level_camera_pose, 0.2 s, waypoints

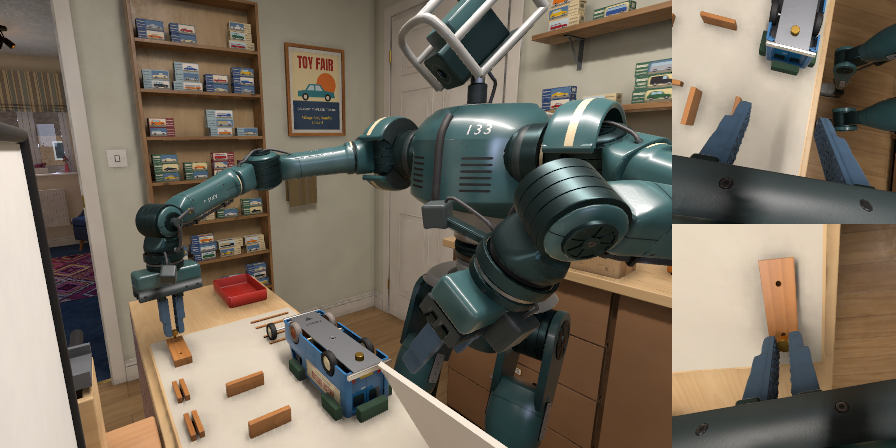R -317 337 666, 1 100 0, -76 1 -65, 11. L 107 224 379, -32 82 47, 84 1 54, 60. Base. Camera 390, 0 21 98, 100 2 0
R421584416501600500424501435011 L527556345468582547584501554060 B500500500

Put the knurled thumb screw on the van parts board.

R421586416501600500424501435000
